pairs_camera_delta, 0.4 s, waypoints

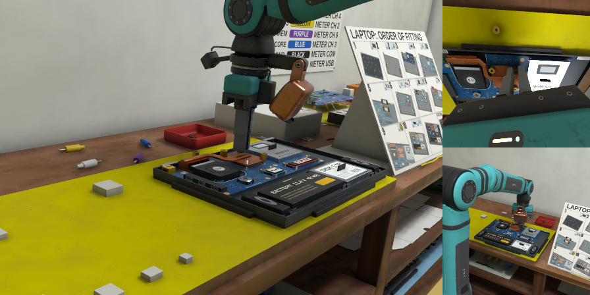R 36 -8 914, -9 96 27, 38 -21 90, 11. Camera 1086, 10 -96 -27

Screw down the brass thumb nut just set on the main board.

position x=+0 y=-1 z=+0 rotation rx=+0.0 ry=-0.3 rz=+0.0 grip=+15
